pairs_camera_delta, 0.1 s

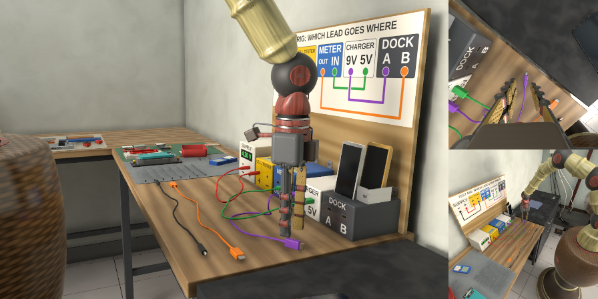R 125 140 712, 0 98 20, -44 18 -88, 34. Base. Camera 328, 0 -98 -20

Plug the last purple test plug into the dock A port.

position x=+0 y=+4 z=+3 rotation rx=+0.0 ry=+5.1 rz=+1.1 | base forward=+0 left=+0 turn_left=+0.0
